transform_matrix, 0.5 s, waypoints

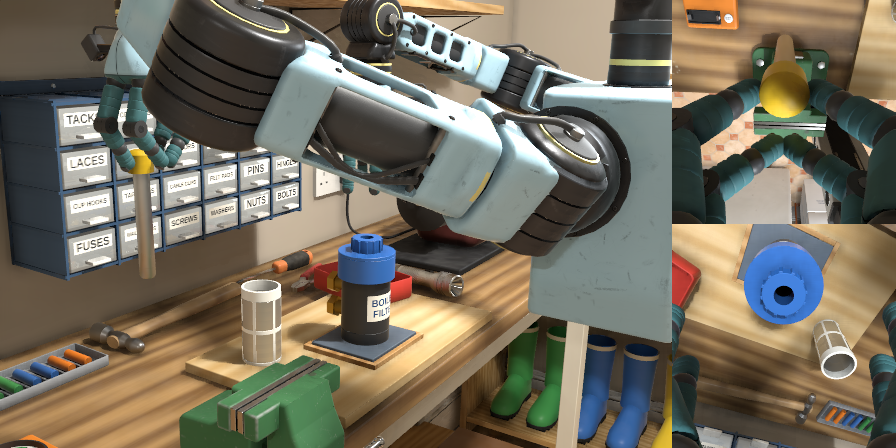R 431 -67 279, 0 0 -100, -41 91 0, 112, tips 19 -66 131, 19 66 131, -19 66 131, -19 -66 131. L 466 304 350, 0 -1 -100, 5 -100 1, 22, tips 19 19 130, 19 -19 131, -19 -6 127, -19 6 127. Base. Camera -144 830 474, 56 -79 -24, -82 -58 1
right matrix: -0.911 -0.411 -0.003 0.431 -0.411 0.911 0.001 -0.067 0.002 0.002 -1.000 0.279; gripper: 0.112; thumb: 0.019 -0.066 0.131; index: 0.019 0.066 0.131; middle: -0.019 0.066 0.131; ring: -0.019 -0.066 0.131
left matrix: 0.999 0.051 0.001 0.466 0.051 -0.999 -0.006 0.304 0.000 0.006 -1.000 0.350; gripper: 0.022; thumb: 0.019 0.019 0.130; index: 0.019 -0.019 0.131; middle: -0.019 -0.006 0.127; ring: -0.019 0.006 0.127
base: 0.000 0.000 0.000

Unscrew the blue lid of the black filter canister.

right matrix: -0.912 -0.411 -0.003 0.431 -0.411 0.912 0.001 -0.068 0.002 0.002 -1.000 0.228; gripper: 0.091; thumb: 0.019 -0.053 0.131; index: 0.019 0.054 0.131; middle: -0.019 0.054 0.131; ring: -0.019 -0.054 0.131
left matrix: 0.999 0.051 0.002 0.466 0.051 -0.999 -0.005 0.304 0.002 0.005 -1.000 0.350; gripper: 0.007; thumb: 0.019 0.006 0.126; index: 0.019 0.001 0.123; middle: -0.019 0.000 0.124; ring: -0.019 0.000 0.124
